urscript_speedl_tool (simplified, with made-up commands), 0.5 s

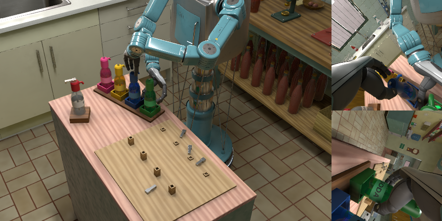R -65 1126 1459, -47 42 -78, 86 0 -51, 67, tips 15 6 124, 21 88 126, 4 88 125. L -147 1021 1527, -1 100 0, 49 0 -87, 41, tips 16 -18 125, 24 -74 126, 7 -74 126. Base. Camera 2098, 0 63 77, 100 0 0

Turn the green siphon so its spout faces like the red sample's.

right: speedl(in_tool([0.000, 0.000, 0.000, 0.00, 0.00, 0.00]), a=5)
right: rq_move(77)
right: set_thumb([0.000, 0.000, 0.000])
right: set_index([0.000, 0.000, 0.000])
right: set_middle([0.000, 0.000, 0.000])
left: speedl(in_tool([0.003, 0.003, 0.025, -0.01, 0.00, -0.01]), a=5)
left: rq_move(172)
left: set_thumb([0.000, 0.005, 0.000])
left: set_index([0.000, 0.020, 0.000])
left: set_middle([0.000, 0.006, 0.000])
set_base([0.000, 0.000, 0.000])
